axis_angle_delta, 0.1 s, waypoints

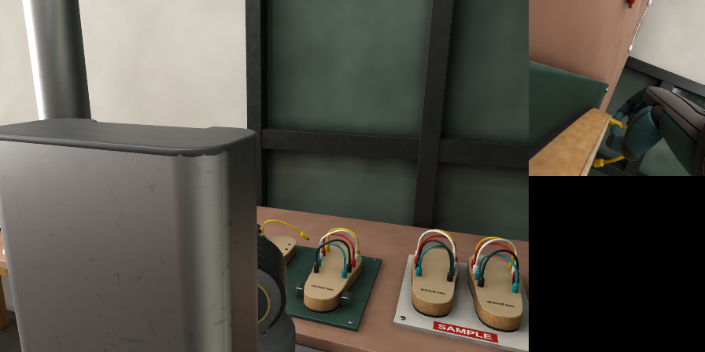R 481 157 44, 55 -70 -46, 81 58 8, 0, tips 12 31 90, 15 47 92, 5 38 52. Base. Camera -408 -228 454, 89 39 -26, 40 -92 -1

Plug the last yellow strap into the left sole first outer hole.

position: -0.2 0.0 -0.4; rotation: 0.56 0.81 0.18 0.9; thumb: 0.7 2.4 -1.8; index: 0.6 -2.4 -2.1; middle: 0.0 0.0 -0.1
base: 0.0 0.1 0.0
